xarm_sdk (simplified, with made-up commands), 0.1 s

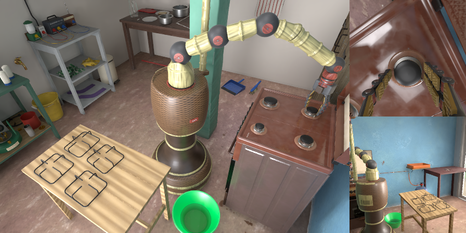R 514 632 831, 0 -1 -100, 100 8 0, 73. Base. Camera 1055 -500 1658, -69 30 -66, 44 90 -4
arm.set_servo_cartesian([513.8, 631.9, 830.9, -179.8, 0.4, 94.4])
arm.set_gripper_position(471)
base.move(0.0, 0.0, 0.0)

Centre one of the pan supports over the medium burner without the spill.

arm.set_servo_cartesian([514.0, 630.8, 843.2, -179.8, 0.4, 94.4])
